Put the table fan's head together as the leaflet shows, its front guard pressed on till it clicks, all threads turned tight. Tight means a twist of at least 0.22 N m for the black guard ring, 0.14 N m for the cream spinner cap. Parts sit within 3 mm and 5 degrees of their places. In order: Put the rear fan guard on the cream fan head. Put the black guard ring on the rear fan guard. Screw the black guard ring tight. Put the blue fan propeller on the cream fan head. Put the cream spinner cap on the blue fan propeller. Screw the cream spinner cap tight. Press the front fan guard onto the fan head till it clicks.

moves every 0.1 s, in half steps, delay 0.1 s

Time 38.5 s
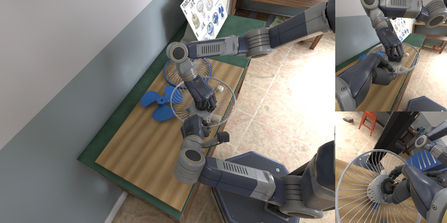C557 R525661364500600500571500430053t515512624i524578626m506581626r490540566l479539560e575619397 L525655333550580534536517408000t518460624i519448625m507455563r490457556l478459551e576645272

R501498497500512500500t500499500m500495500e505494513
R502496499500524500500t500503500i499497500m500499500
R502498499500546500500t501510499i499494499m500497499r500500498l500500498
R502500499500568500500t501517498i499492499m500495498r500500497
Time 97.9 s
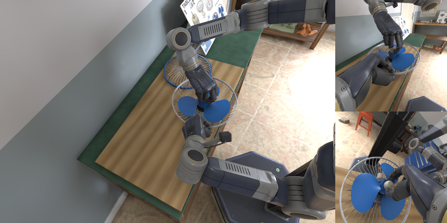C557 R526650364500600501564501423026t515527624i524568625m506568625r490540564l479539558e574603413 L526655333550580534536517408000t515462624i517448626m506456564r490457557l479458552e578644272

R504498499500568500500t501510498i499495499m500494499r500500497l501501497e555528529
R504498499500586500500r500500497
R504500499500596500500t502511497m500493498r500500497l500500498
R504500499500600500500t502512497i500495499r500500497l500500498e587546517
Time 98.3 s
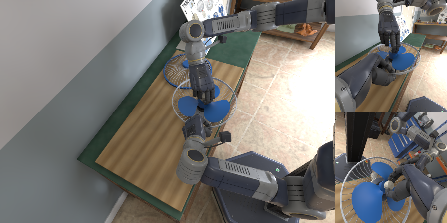C557 R526650364500600501507501400026t515527624i523567625m506567625r490540561l479540555e589611419 L526655333550580534536517408000t515462624i517448626m506456564r490457557l479458552e578644272

R502500499500602500500t502514497i499494499m500493498l500500498
R504500499500602500500t502515496m499492497r500501497l500501498
R504500499500600500500l500501498
R502502499500600500500i499493498
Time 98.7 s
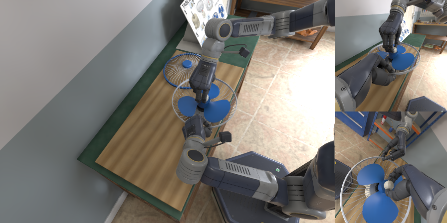C557 R526649364500600500435500424025t515527624i523567625m506567625r490541557l479541552e606621418 L526655333550580534536517408000t515462624i517448626m506456564r490457557l479458552e578644272

R502502499502600499500r499501499l500501499
R501502497502602499500
R502502499502602499500
R502500499502602499500r500502499e471530445
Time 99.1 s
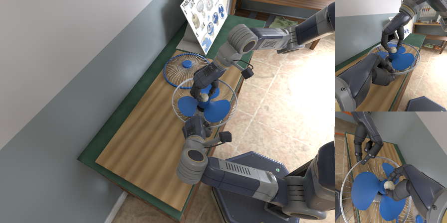C557 R526649364500600499400500491025t515527624i523567625m506566625r490542556l478542551e610632406 L526655333550580534536517408000t515462624i517448626m506456564r490457557l479458552e578644272

R500500500502602499500
R500502500502602499500
R502500499502598499500e422496456
R502500499502578499500
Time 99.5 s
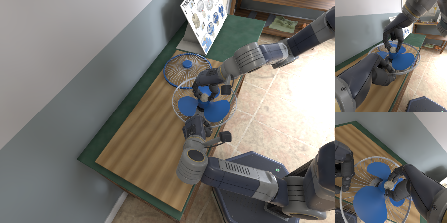C557 R526649364500600499422500562025t516527624i523567625m506566625r490543556l478542551e598634395 L526655333550580534536517408000t515462624i517448626m506456564r490457557l479458552e578644272

R500500500501556497500
R503500501501530497500
hold
hold
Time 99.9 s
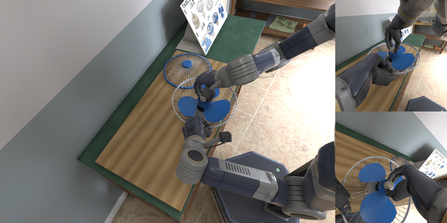C557 R526650364500600499441501581025t516527624i523567625m506566625r490543556l478542551e591633391 L526655333550580534536517408000t515462624i517448626m506456564r490457557l479458552e578644272

R503500501500498500500t500509498i499496499m500496499
R503500501500496500500t500503500i500499500m500499500
R503500501500490500500t500499500i500501500m500501500
R503500501502480499500t500498500i500502500m500502500
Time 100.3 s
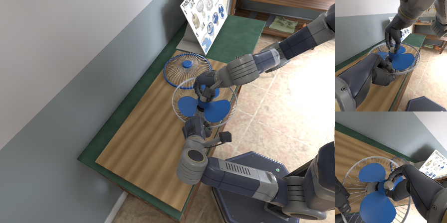C557 R526650364500600499438501578027t516525625i523567625m505566625r490543556l478542551e592633392 L526655333550580534536517408000t515462624i517448626m506456564r490457557l479458552e578644272

R503500501502460499500t499497500i500504500m500504500 Lt501494498
R503500501500438500500t499497500i500505500m500505500e550506533
R504500499498418501500t499495499m500505500r500498504l501498502
R504500499498404501500t499496499i500503500m501504500r500499503l500499502e568496547
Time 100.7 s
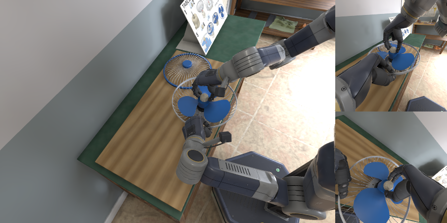C557 R526650364501600500410501543035t515522624i523572625m506571625r490543556l478542552e602634398 L526655333550580534536517408000t515462624i517448626m506456564r490457557l479458552e578644272

R502498499498398501500t500498500r500498507l501498505
R502498499498396501500r500500504l500500504
R502498499498396501500r500499503l500499503e518456568
R502498499498396501500r500500502l500500502
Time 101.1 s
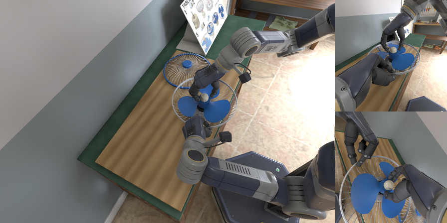C557 R526650364501600501406501467039t515519624i523574625m506574625r490541562l478540556e611628411 L526655333550580534536517408000t515462624i517448626m506456564r490457557l479458552e578644272

R502498499498396501500r500500502l500500502
R502496499498396501500r500500502
R500496500498396501500r500500502
R499496498497396499500l500500501
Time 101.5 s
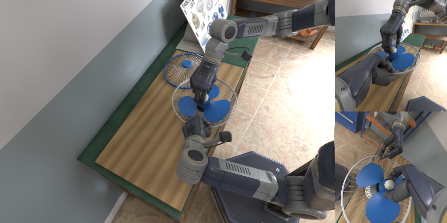C557 R526650364500600501458501409039t515519624i523574625m506574625r490541565l478540558e602616421 L526655333550580534536517408000t515462624i517449625m506456564r490457557l479458552e578644272

R501496497497396499500r500499501
R501496497498396501500r500499501
R499498498498398501500l501499501e408448476
R499498498498402501500
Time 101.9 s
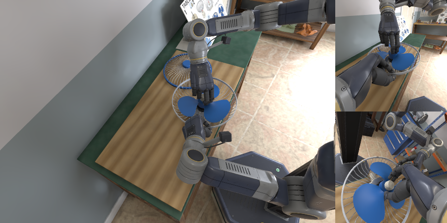C557 R526650364500600500535500406039t515519624i523574625m506574625r490540566l478540559e582606418 L526655333550580534536517408000t515462624i517449625m506456564r490457557l479458552e578644272

R501498497500420500500
R501498497500444500500
R502498499500470500500
hold
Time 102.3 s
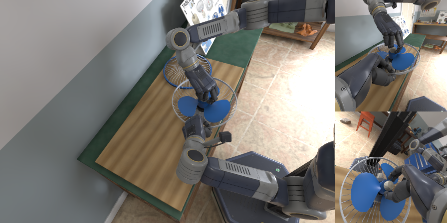C557 R526649364500600499572499431039t515519624i523574625m506574625r490540566l479539560e572601412 L526655333550580534536517408000t515462624i517449626m506456564r490457557l479458552e578644272

hold
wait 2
R504502499
hold
hold
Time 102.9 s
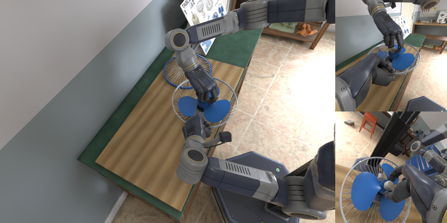C557 R526650364500600499573499431039t515519624i523574625m506574625r490540566l479539560e572601412 L526655333550580534536517408000t515462624i517449626m506456564r490457557l479458552e578644272

hold
R502498499501502502500t500508500i500493500m500492500
R502496499501504502500t500512500i500489500m500489500
R502498499500504500500t500508500i500492500m500493500
R502498499500506500500t500503499i500501500m500500499r500500499l500500499
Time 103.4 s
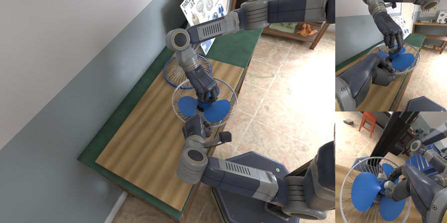C557 R526650364500600500571500430026t515526625i524566625m507568626r490540566l479539560e572601412 L526655333550580534536517408000t515462624i517449626m506456564r490457557l479458552e578644272

R502500499503512501500t501508497i499501499m499498498r500500497l500500498e507498508
R502500499503522501500t501514495i499497498m499494497l501500497
R504498499500546500500t501513497r500500497
R504498499500568500500t501513497i500494499m500492498r500500497l501501497
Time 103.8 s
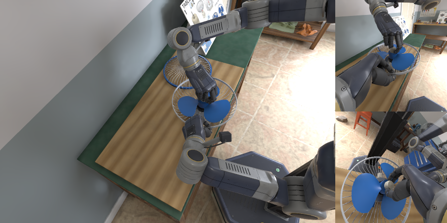C557 R526650364500600501560501420025t515528623i523567624m506568625r490540564l479539557e577603415 L526655333550580534536517408000t515462624i517449625m506456564r490457557l479458552e578644272

R504498499500586500500r500500497e572536533
R504498499500596500500r500500497l500500498
R502500499500600500500r500500497l500500498
R502500499500602500500t502513497l500500498e584542510
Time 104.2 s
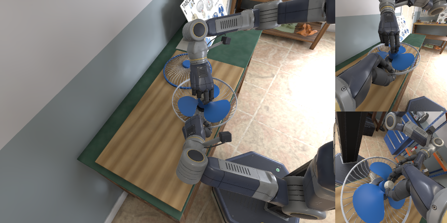C557 R526650364500600501498501400025t515528624i524567625m506568625r490540560l479540555e594612421 L526655333550580534536517408000t515462624i517449626m506456564r490457557l479458552e578644272

R502500499500602500500
R502500499500600500500r500501498l500501498
R502500499500600500500
R503502501502602499500
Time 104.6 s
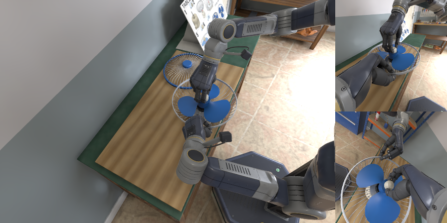C557 R526650364501600500428501430024t515528624i524567625m506568625r491540558l479540552e609621418 L526655333550580534536517408000t515462624i517449626m506456564r490457557l479458552e578644272

R501502502502602499500i499494499r499501499l500501499
R501502502502602499500
R501500502502602499500
R499500503502602499500r500502499
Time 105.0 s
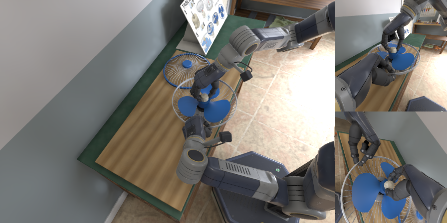C557 R526650364501600499400501500024t516528624i524567625m506568625r490541557l478542551e608632406 L526655333550580534536517408000t515462624i517448626m506456564r490457557l479458552e578644272

R499502503502602499500e433510446
R501500502502598499500 Lt503493498i502510497
R501500502502578499500 Lt503491498i502511496
R501500502502556499500 Lt503490497i502513495m500499499l500500499
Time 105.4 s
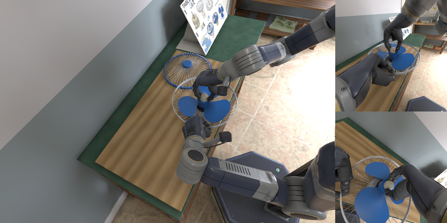C557 R526650364500600499426501568024t516528624i524567625m506567625r490543556l478542551e594633394 L526655333550580534536517408000t515462624i517448626m506456564r490457557l479458552e578644272

R503500503502530499500 Lt502491498i502512496r499499499
Lt502490497i502513495
Lt502489496i502515494
Lt502494498i501510496
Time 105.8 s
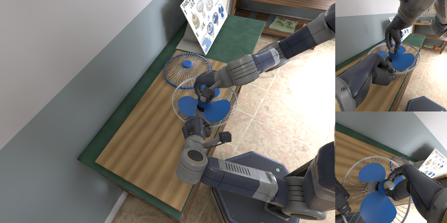C557 R526650364500600499441501581024t516527624i524566625m506567625r490543556l478542551e591633392 L526655333550580534536517408000t515461624i516448626m506455563r490457556l478458551e578644272

Rt500510498i499496499m500495499 Lt502491497i502513495
R503500503500496500500t500504499i500499499m500498499 Lt503489497i503514495
R503502503500494500500t500499500i500501500m500501500 Lt503488496i503516494
R503502503502488499500t500498500i500502500m500502500 Lt503486495i503517493
R503500503502480499500t499497500i500504500m500504500e512498517 Lt502488496i501516494
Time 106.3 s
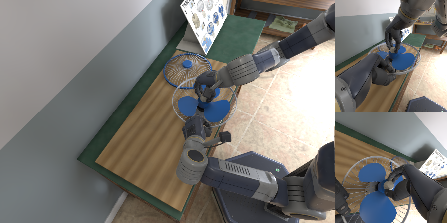C557 R526650364500600500439500579027t517525625i524567625m506567625r490543556l478542551e592633393 L526655333550580534536517408000t516462624i520449626m506455563r489457556l478458551e578644272

R503500501500460500500t499497500i500505500m500505500 Lt502486495i500517493
R502500499498438501500t498495499i500505500m500505500r500500503l500500503 Lt502491497i501512496m500500499
R502500499500416500500r500499504l500499503e565502544 Lt502494498i501508497
R502500499500402500500t499497500i500502500r500498507l501498506 Lm500500501
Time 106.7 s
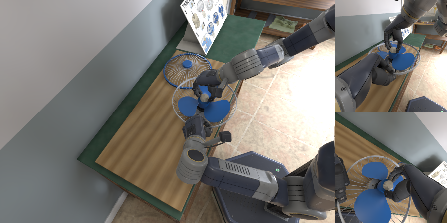C557 R526650364501600500414501552037t516521624i524573625m506573625r490543557l478542552e602633400 L526655333550580534536517408000t515462624i518449625m506455563r489457556l478458551e578644272

R502498499498398501500r500499504e559478562 Lt502492498r500501501l500500501
R503496497498396501500m500501500r500501503l500500503 Lt502490497
R503498497498396501500r500500502l500500502 Lt502489497i501508497
R502498499498396501500l500500502 Lt502488496i501509497m500500499r500499499l501500500
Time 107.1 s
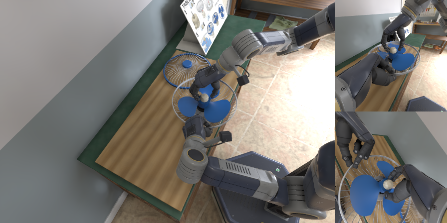C557 R526650364501600501403501476040t515519624i524574625m506574625r490542563l479540557e611626414 L526655333550580534536517408000t515464625i517450625m506455564r490458557l478458552e578644272

R500498500498396501500 Ll501500499
R500496500496396501500r500499502 Lt503487496i502509497
R499496498496396499500l500499501 Lt502491498i501506498
R499496498498396501500 Li501507498m500500501
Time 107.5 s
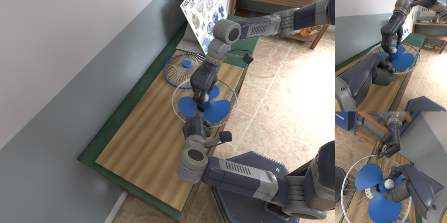C557 R526650365500600501449501414041t515519624i524574625m506575625r490541565l479540559e602614422 L526655333550580534536517408000t515463624i517450625m506455563r490457556l478458551e578644272

R499496498498396501500 Lr500501501l500500501
R499496498498396501500e405452484
R501498497500396500500
R501498497500400500500
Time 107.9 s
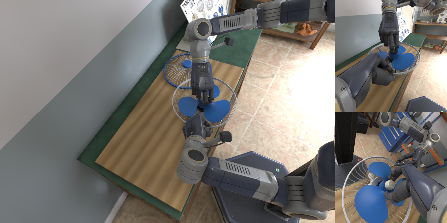C557 R526650365500600500526500403041t515519624i524574625m506575625r490540566l478539560e582605419 L526655333550580534536517408000t515462625i517449626m506455564r490458557l478458552e578645272

R499498498500420500500e431462463 Lt502492497
R500498500500444500500
R502498499500472500500
R502500499500492500500
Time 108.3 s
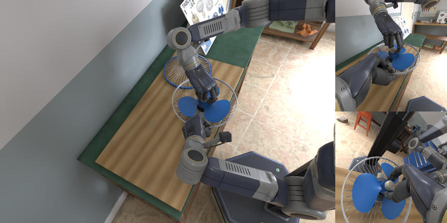C557 R526650364500600499572499431041t515519624i524574625m506575625r490540566l478539560e572599413 L526655332550580534536517408000t515462624i517449626m506455564r490458557l478458552e578644272

R503500501
hold
Rt500505500i500497500m500496500
R501498497501502502500t500512500i500489500m500489500
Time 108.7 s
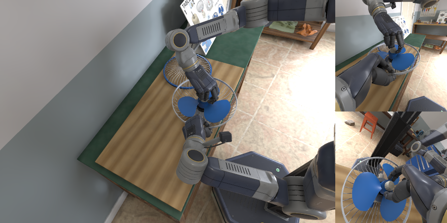C557 R526650364500600499573499432039t515519624i524573625m506574625r490540566l478539560e571599413 L526655333550580534536517408000t515462624i517449626m506455564r490458557l478458552e578644272

R501498497501504502500t500512500m500489500
R501498497502504499500t500504499i499499500m500499500
R501498497502506499500t500507497i499500499m500498498r500500498l501501498
R501500497500512500500t501513496i499497499m500495497r500500497
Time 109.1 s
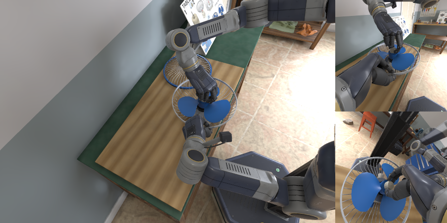C557 R526650364500600501570500429027t515526624i524568625m506569625r490540566l479539560e572599413 L526655333550580534536517408000t515462624i517449626m506455564r490458557l478458552e578644272

R503500497500524500500i499495499l501501497
R503498497501546502500t501514497i499494499m499493498r500500497e534516524
R504498499501568502500m499492498r500500497l500500498
R504498499500586500500t501512497m499494498l500500498
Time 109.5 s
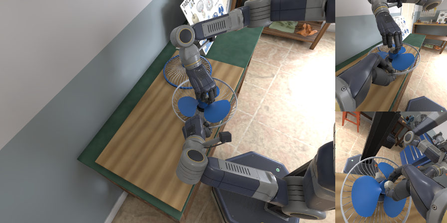C557 R526650364500600501543501410025t515528624i523566625m506568625r490540562l479540556e580603418 L526655333550580534536517408000t515463624i517449626m506455564r490458557l478458552e578644272

R502500499500596500500t501509498i500497499m500495499r500500497l500500498e583538529
R502500499500600500500l500501498
R502500499500602500500r500501497l500501498
R502500499500602500500t500510497i499496499m500494498l500501498e574536505
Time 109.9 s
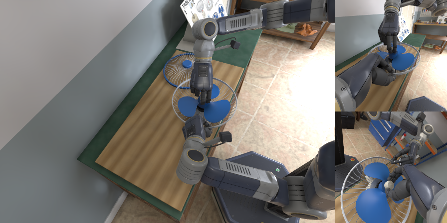C557 R526650364500600501469501405025t515528624i524567625m506568625r490540559l479541554e598612422 L526655333550580534536517408000t515463624i517449626m506455564r490458557l478458552e578644272

R502502499500600500500t501511497i499495499m500493498r500501498l500501498
R500502500500600500500t501513497i499494499l500501498
R500502500502602499500m499492498r499501499
R501502502502602499500m499492497r499501499
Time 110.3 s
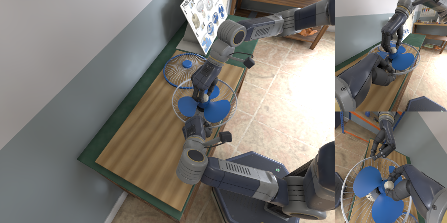C557 R526650363501600500412501453025t516528624i524567625m507568625r490541557l478542551e609621419 L526655333550580534536517408000t515462624i517449626m506455564r490458557l478458552e578644272

R501502502502602499500t501513496
R501502502502602499500
R501502502502602499500
R501502502502602499500e433518439
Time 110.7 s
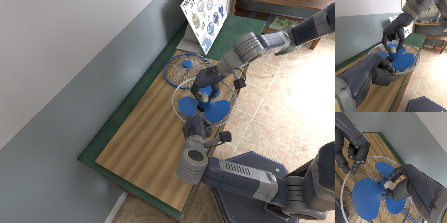C557 R526650363501600499404501529025t516528624i524567625m506568625r490542556l478542551e604631404 L526655333550580534536517408000t515462624i517449626m506455564r490458557l478458552e578644272

R501500502502600499500
R501500504502580499500
R503500501502554499500
R503500503502528499500t499514496m500493498r500501499
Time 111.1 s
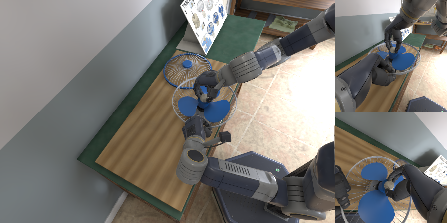C557 R526650363500600499437501578025t516527624i524566625m506567625r490542556l478542551e591632394 L526655333550580534536517408000t515462624i517448626m506455564r490458557l478458552e578644272

Lt501493498
R503500501500502500500
hold
hold
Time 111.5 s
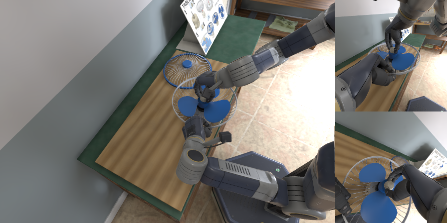C557 R526650363500600499441500581025t516528624i524566625m506568625r490543556l478542551e590632393 L526655333550580534536517408000t515462624i517448626m506455564r490458557l478458552e578644272

R505500502499496498500t499510498i499496499m500495499
R506500504501494497500t500504500i500498500m500498500
R506500504502488499500t500499500i500501500m500501500e507496514
R505500502500480500500t499498500i500502500m500502500 Lt502492498i502511496
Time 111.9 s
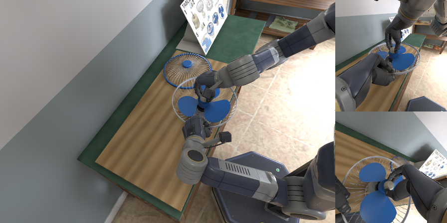C557 R526650364500600500438500578026t517526625i524567625m507568625r490543556l478542551e591632394 L526655333550580534536517408000t515462624i517448626m506455564r490458557l478458552e578644272

R503502501499460498500t499497500i500503500m500504500 Lt502490497i502512495r500499499
R503502501499436498500t498497500i500504500m500505500 Lt502492497i502511496m500500499l500500499
R503500501500416500500t499495500i500505500r500498504l501498503e563496551 Lt502493498i502508497
R504498499500402500500m500503500r500499504l500499503 Li501508497m500501500l501500500
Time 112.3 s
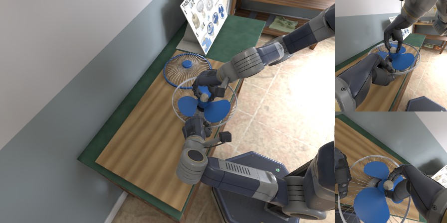C557 R526650364501600501410501544035t516522624i524571625m507573625r490542556l478542552e601632402 L526655333550580534536517408000t515462624i517449626m506455563r490457556l478458551e578644272

R504498499498396501500t499497500r500498507l501498506e560474565 Lr500501501
R501498497498394501500i500501500l500499504
R502498499498394501500r500500504l500500503
R502496499496396501500r500500502l500500502
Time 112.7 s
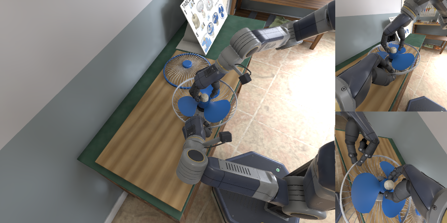C557 R526650364501600502406502466040t515519624i524574625m507574625r490540563l478540557e609624416 L526655333550580534536517408000t515462624i517449625m506456564r490458557l478458552e578644272

R502496499496396501500r500500502
R502496499496396501500r500500502
R500496500496396501500r500500502l500500501
R499496498498396501500
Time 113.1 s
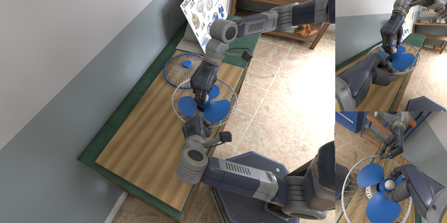C557 R527650364500600501458501409040t515519624i524574625m507574625r490541565l478540559e601612424 L526655333550580534536517408000t515462624i517449625m506456564r490458557l478458552e578644272

R499496498498396501500
R501498497498396501500l501499501e408454480
R501498497498396501500
R501498497500400500500
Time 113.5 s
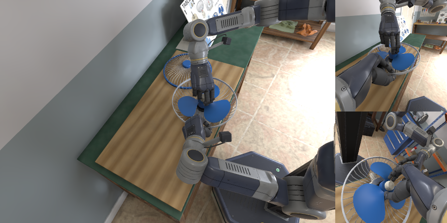C557 R526650364499600500536500407040t515519624i524574625m507574625r490540566l479539560e582603420 L526655333550580534536517408000t515462624i517449625m506456564r490458557l478458552e578644272

R501498497500420500500
R500498500500444500500e454472472
R503498501500470500500
hold
